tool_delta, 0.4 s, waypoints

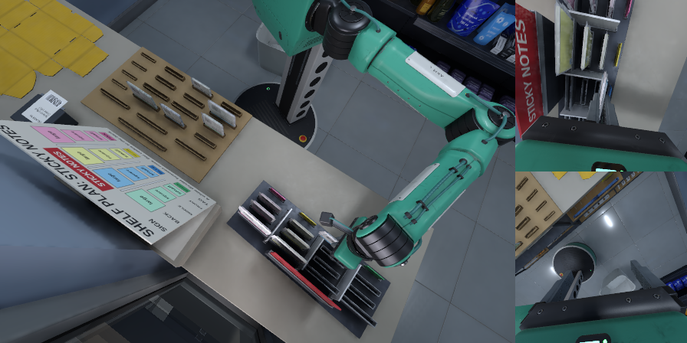R -343 455 999, 0 100 0, -51 1 86, 110. L 261 644 24, 0 100 1, 65 0 76, 7. Base. Camera 795, 7 94 32, 100 -8 0

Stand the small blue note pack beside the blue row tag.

R500500500 L456492539500499500493 B500500500
